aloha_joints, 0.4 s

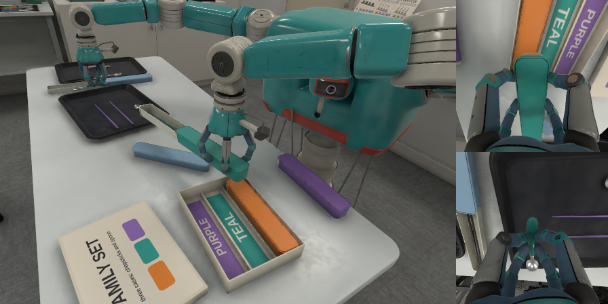R joints 69 83 -68 50 100 -85 -56, 476 -671 68, 1 -1 -100, 78 62 0, 13, tips 0 -13 122, 15 0 122, 0 13 122, -13 0 122. L joints 111 25 -92 79 -69 76 117, 473 -9 100, 0 -1 -100, 72 70 -1, 56, tips 0 34 122, 35 0 122, 0 -35 123, -35 0 122. Torso joints 298. Base. Camera 825 326 455, -60 -56 -57, -71 70 6
[1.944, 0.439, -1.607, 1.387, -1.210, 1.333, 2.043, 0.45, 0.000, 0.034, 0.122, 0.035, 0.000, 0.122, 0.000, -0.035, 0.123, -0.035, 0.000, 0.122, 1.197, 1.455, -1.193, 0.877, 1.749, -1.487, -0.983, 0.11, 0.000, -0.013, 0.122, 0.015, 0.000, 0.122, 0.000, 0.013, 0.122, -0.013, 0.000, 0.122, 0.298, 0.000, 0.000, 0.000]

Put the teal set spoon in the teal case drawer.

[1.943, 0.441, -1.606, 1.390, -1.211, 1.330, 2.043, 0.33, 0.000, 0.008, 0.112, -0.002, 0.002, 0.104, 0.003, 0.002, 0.106, 0.002, 0.002, 0.103, 1.345, 1.546, -1.215, 1.086, 1.736, -1.602, -0.991, 0.00, 0.000, -0.008, 0.119, 0.004, 0.000, 0.117, 0.000, 0.005, 0.118, -0.004, 0.000, 0.117, 0.299, 0.000, 0.000, 0.000]
